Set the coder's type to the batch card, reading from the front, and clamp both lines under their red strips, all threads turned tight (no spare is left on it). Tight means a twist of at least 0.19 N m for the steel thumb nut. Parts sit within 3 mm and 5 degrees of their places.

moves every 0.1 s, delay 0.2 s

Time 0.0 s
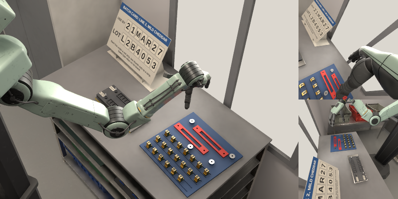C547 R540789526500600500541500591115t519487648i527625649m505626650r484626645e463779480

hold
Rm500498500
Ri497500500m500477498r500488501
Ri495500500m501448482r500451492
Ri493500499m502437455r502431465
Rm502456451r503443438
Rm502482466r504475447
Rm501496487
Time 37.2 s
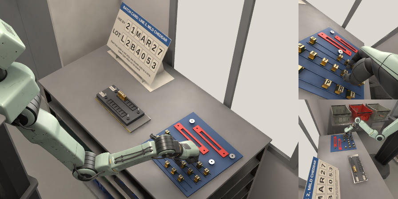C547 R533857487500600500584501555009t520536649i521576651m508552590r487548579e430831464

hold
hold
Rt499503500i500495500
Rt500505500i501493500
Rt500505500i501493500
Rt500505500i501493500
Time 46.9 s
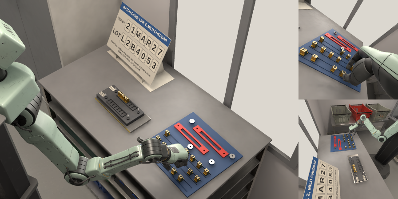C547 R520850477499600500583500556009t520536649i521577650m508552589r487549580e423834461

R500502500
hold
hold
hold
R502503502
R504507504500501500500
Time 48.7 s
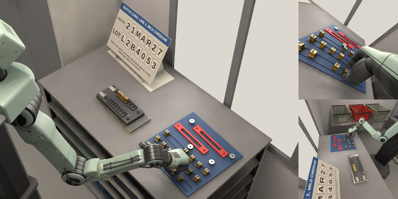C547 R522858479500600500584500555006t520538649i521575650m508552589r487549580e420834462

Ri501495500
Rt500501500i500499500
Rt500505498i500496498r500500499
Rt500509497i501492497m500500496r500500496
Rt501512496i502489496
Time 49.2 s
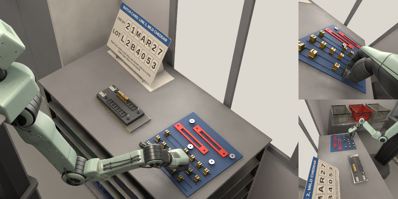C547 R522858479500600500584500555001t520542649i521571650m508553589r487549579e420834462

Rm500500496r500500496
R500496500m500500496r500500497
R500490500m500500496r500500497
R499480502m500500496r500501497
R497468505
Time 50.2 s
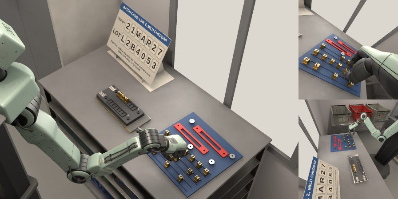C547 R515837491499600501583500555000t520543648i522571650m508553577r487550569e426833465

R475493546503499502500m500501499r500501499
R475497546502499503500
R475499545502500503500
R475500545503500502500
R475500546503499502500
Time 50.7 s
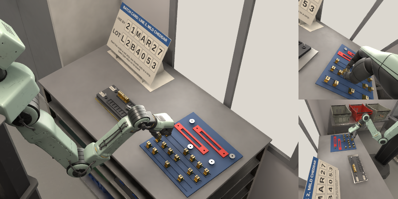C547 R501835517495600505583501556001t520543648i522571650m508554576r487552567e421834473

R475499546503499502500
R475500545503499502500
R475500546503499502500
R475500546503499502500
R475501545
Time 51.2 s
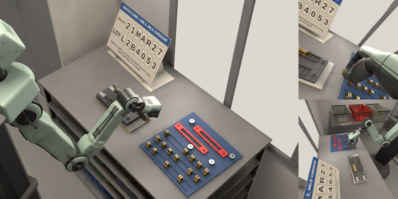C547 R489835540492599509582501557001t520543648i522571650m508554576r487552567e416834480

R475502545503499501500
R476504544503499502500
R477507542503499502500
R481510536
R485512527502500501500
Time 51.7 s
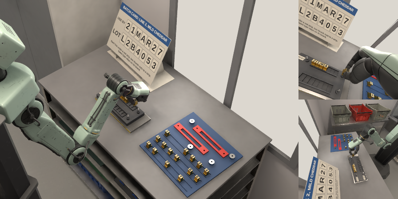C547 R476837565489599513581502558001t520543648i522571650m508554576r487552567e413834488

R490512517
R495511508
R499507502
hold
Rt502510497
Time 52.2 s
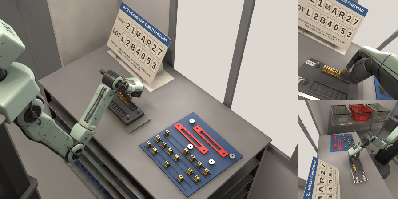C547 R471843574488598514581502558001t520543648i522571650m508554576r487552567e410834489

hold
hold
hold
R498506500501500499500
R497513500501501498500
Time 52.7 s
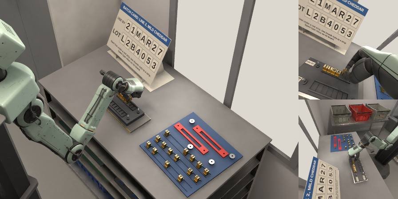C547 R471843574488598514581501558001t520543648i522571650m508554576r487552567e410834489

R497515500
R498513500
R500509501
R500506500
R500502499
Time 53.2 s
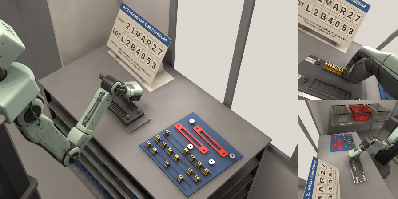C547 R470850574490598515582500558001t520543648i522571650m508554576r487552567e407835485

R501501499498500498500
R500500501495500496500
R497501503493500494500
R496502504492500492500
R496503504492500493500
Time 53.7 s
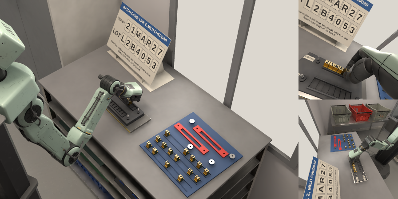C547 R470851574497600507582498558001t520543648i522571650m508554576r487552567e406835487

R497501503495500496500
hold
hold
hold
hold
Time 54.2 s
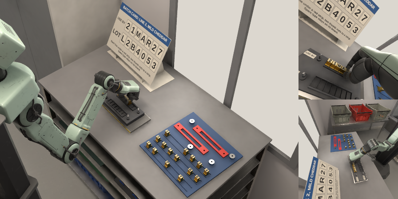C547 R469852575502600501582498558001t520543648i522571650m508554576r487552567e405835489

Rt501505499i501495499
Rt501500500i500499500
R500499500t500499500i500501500
hold
Rt500499500i500501500
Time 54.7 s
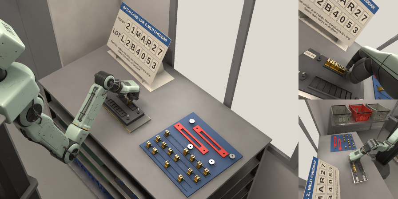C547 R469851575502600501582498558003t520541649i522572650m508554576r487552567e405835489

hold
Rt500497500i499503500
hold
Rt500497500m500500502r500499502
R500499500m500498505r500499506
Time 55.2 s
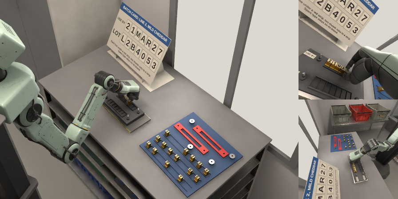C547 R469851575502600501582498558008t520538649i521575650m508554576r487552567e405835489

R500494500m500498509r500499506
R501487499t500499500m500499505r500499507
R506481493m500500503r500499506
R512477486m500500503r500498505
R522479476r500499503
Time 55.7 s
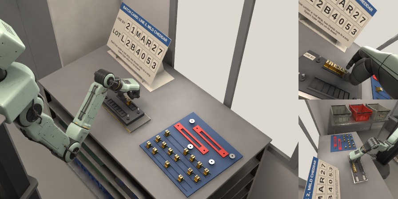C547 R471845573502600501582497558008t520537649i521576650m508552584r487549578e407834490

R530484468m500500503
R534490464499501501500m500500503
R535495462
R535497462m500501502
R535499462
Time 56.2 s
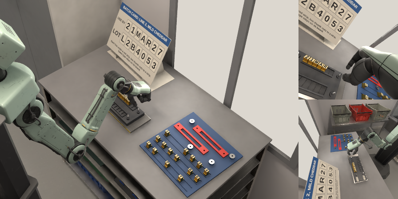C547 R486839557501600501582499557008t520536649i521576650m508552588r487548580e414833487

R535500462
R535500462499501500500
R535500462
R535500462
R535500462500501500500
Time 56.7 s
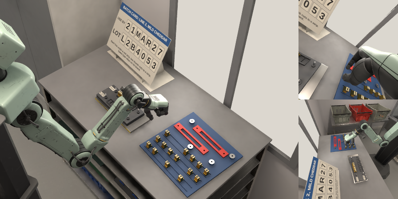C547 R505838535500600500582499557009t520536649i521576650m508553589r487548580e422832481

R535500462
R535500462
R534502462499501500500
R534505462
R534507463
